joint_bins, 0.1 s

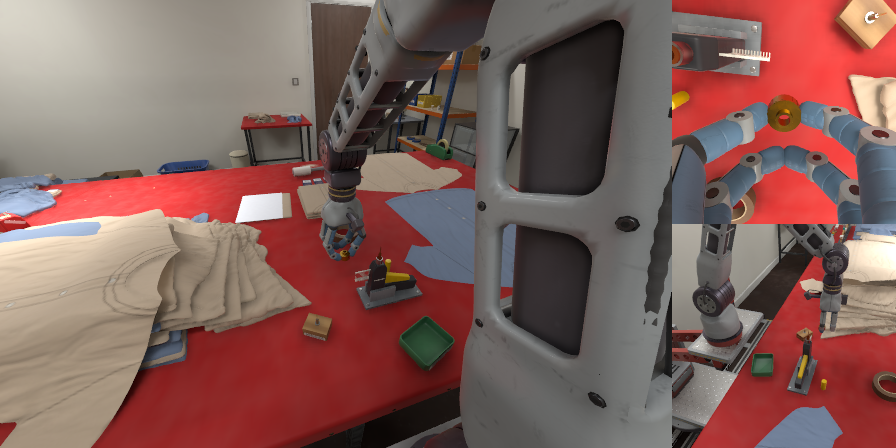R joints -3 14 118 -1 49 -94, 752 23 148, 0 -1 -100, -13 99 -1, 19, tips 19 -17 146, 18 18 146, -18 5 143, -18 -6 142. Torso joints 336. Base. Camera 321 165 527, 80 -23 -55, -28 -96 0

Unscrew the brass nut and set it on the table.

126 137 130 128 117 136 7 128 128 128 128 128 128 128 128 128 128 128 128 128 128 128 128
